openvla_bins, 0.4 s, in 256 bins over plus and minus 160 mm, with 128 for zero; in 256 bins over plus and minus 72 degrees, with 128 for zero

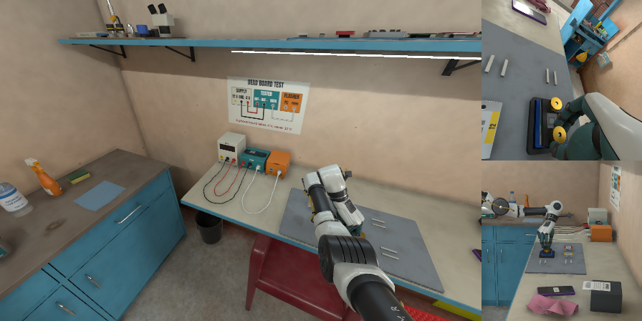R 394 257 691, 0 82 57, 61 45 -66, 19, tips 15 30 124, 24 63 125, 6 63 125, -10 42 56, -22 42 51. Base. Camera 653, 0 -82 -57

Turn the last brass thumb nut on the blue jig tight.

128 128 128 128 98 108 67 125 114 131 129 136 130 128 136 130 128 128 128 128 128 128 128 128 128
